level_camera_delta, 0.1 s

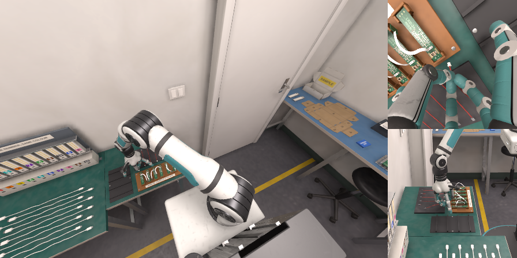R -382 890 391, 5 99 -10, -41 11 91, 0, tips 0 -7 142, 89 -29 145, 7 6 144, -6 5 144, -90 -30 145. Base. Camera 1731, 0 77 63, 100 0 0

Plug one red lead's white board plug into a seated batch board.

R504501495494500497501t500501499i501500500m496499498r503498498l500500500 B500500500
